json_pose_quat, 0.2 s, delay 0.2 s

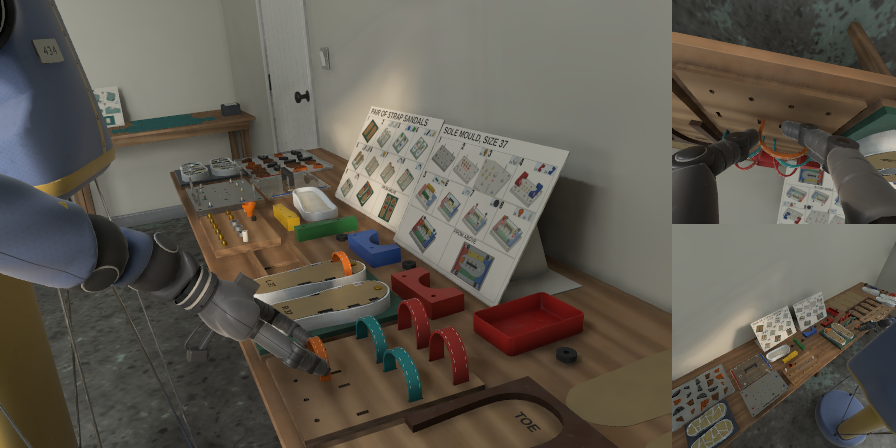R 550 -392 32, 68 19 -71, -36 93 -9, 45, tips 0 -43 176, 15 6 176, -15 42 178. Base. Camera 589 -1138 474, 3 95 -32, 99 -6 -9
{"arm": {"position": [0.550, -0.392, 0.032], "rotation": [0.380, -0.186, 0.906, 0.027], "gripper": 0.045, "thumb": [0.000, -0.043, 0.176], "index": [0.015, 0.006, 0.176], "middle": [-0.015, 0.042, 0.178]}, "base": [0.000, 0.000, 0.000]}

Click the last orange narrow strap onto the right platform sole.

{"arm": {"position": [0.550, -0.392, 0.025], "rotation": [0.385, -0.183, 0.904, 0.034], "gripper": 0.030, "thumb": [0.000, -0.039, 0.176], "index": [0.015, 0.006, 0.177], "middle": [-0.015, 0.035, 0.177]}}
